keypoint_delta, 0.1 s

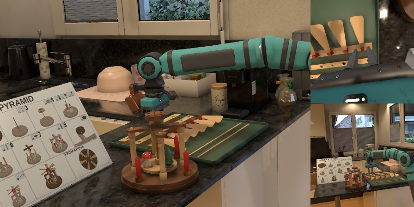R -31 490 1542, 0 100 0, -54 0 -84, 26. Camera 1469, -2 25 97, 100 8 0

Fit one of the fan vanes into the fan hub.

R500510500
